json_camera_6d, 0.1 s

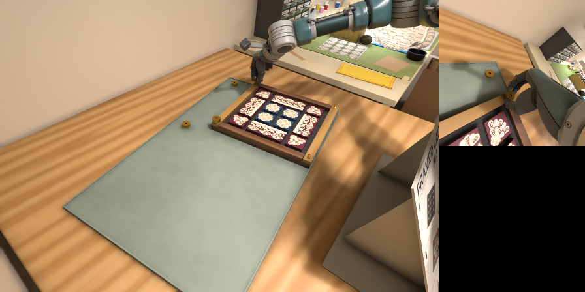R 135 -236 985, -5 72 69, -17 -69 71, 17, tips 16 31 124, 24 62 125, 6 63 125, -10 43 56, -22 41 51. Base. Camera 522, 3 -75 -66
{"arm": {"position": [0.135, -0.236, 0.985], "rotation": [-0.985, 0.081, -0.154, -0.167, -0.687, 0.708], "gripper": 0.017, "thumb": [0.016, 0.031, 0.124], "index": [0.024, 0.062, 0.125], "middle": [0.006, 0.063, 0.125], "ring": [-0.010, 0.043, 0.056], "little": [-0.022, 0.041, 0.051]}, "base": [0.000, 0.000, 0.000]}

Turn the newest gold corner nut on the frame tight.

{"arm": {"position": [0.135, -0.236, 0.986], "rotation": [-0.938, -0.252, 0.239, 0.347, -0.641, 0.684], "gripper": 0.002, "thumb": [0.016, 0.038, 0.122], "index": [0.023, 0.058, 0.124], "middle": [0.006, 0.058, 0.123], "ring": [-0.011, 0.043, 0.056], "little": [-0.021, 0.041, 0.051]}, "base": [0.000, 0.000, 0.000]}
